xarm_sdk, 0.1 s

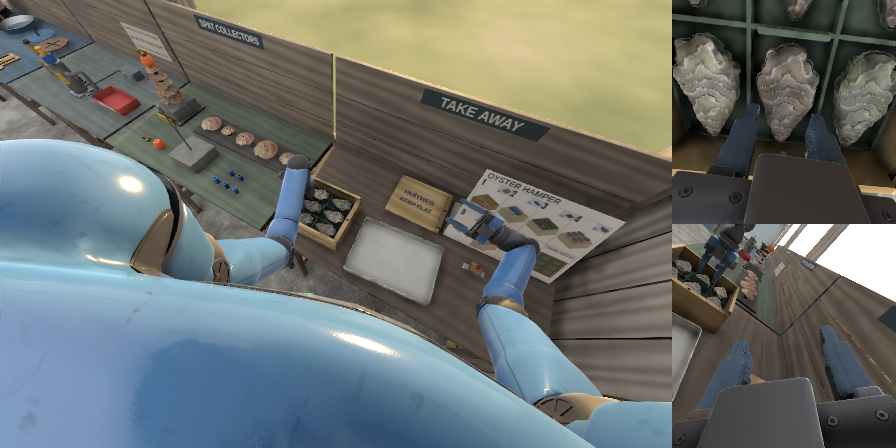R 595 -205 236, 23 97 6, 57 -18 80, 66. L 534 343 68, 1 0 -100, -98 20 -1, 46. Base. Camera 90 24 878, 43 17 -89, 38 -93 0
right.set_servo_cartesian([594.6, -204.9, 236.2, 85.8, -36.8, 169.4])
right.set_gripper_position(600)
left.set_servo_cartesian([534.2, 342.6, 68.3, -179.4, 0.3, -101.4])
left.set_gripper_position(419)
base.move(0.0, 0.0, 0.0)

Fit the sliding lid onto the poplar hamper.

right.set_servo_cartesian([603.5, -205.3, 219.5, 99.7, -51.8, 159.7])
left.set_servo_cartesian([533.8, 341.7, 95.9, -179.4, 0.3, -101.4])
